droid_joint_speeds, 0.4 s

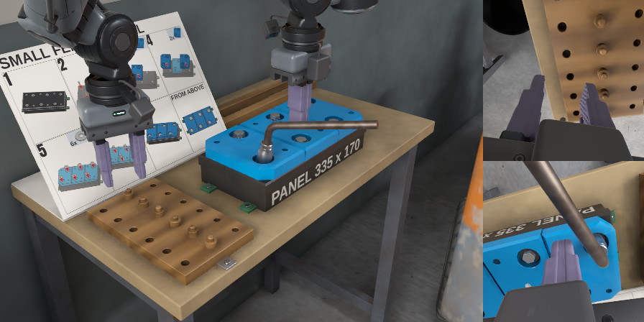R joints -4 16 -85 101 31 -84 -121, 83 36 144, 0 1 -100, 7 100 1, 0. L joints -20 48 -25 105 -48 -50 66, 204 316 112, 0 0 -100, -34 -94 0, 40. Torso joints 727. Base. Camera -400 700 511, 60 -64 -48, -74 -68 -1

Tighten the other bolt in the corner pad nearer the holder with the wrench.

[0.10, -0.12, -0.22, -0.05, 0.04, -0.09, 0.15, 1.00, 0.00, 0.00, 0.00, 0.00, 0.00, 0.00, 0.00, 0.58, 0.000, 0.000, 0.000, 0.000]
